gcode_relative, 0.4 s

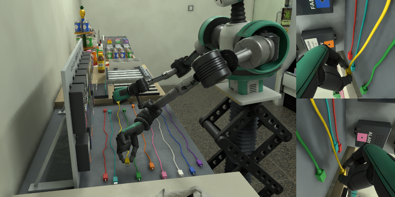R 552 -321 809, 8 -78 -62, 100 9 1, 3, tips 15 34 124, 15 60 126, 7 45 63, -10 42 56, -22 42 51. L 558 283 807, 5 78 -62, -100 7 0, 1, tips 15 -37 124, 17 -62 125, 6 -44 63, -10 -41 57, -22 -41 51. Base. Camera 625 1168 1336, -15 -93 -32, -99 16 -1

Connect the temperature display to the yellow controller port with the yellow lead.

T1 G91 G1 X-12.7 Y49.8 Z37.3 A-2.8 B-1.1 C14.0 S0.0
T1 M100 (thumb) 0.4 5.1 -2.8
T1 M100 (index) 1.2 -5.1 -3.0
T2 G91 G1 X-14.9 Y-43.1 Z28.9 A1.7 B-1.1 C-14.7 S0.0
T2 M100 (thumb) -0.2 -2.0 -1.0
T2 M100 (index) 0.1 2.0 -1.0
T2 M100 (ring) 0.2 -1.0 -0.9
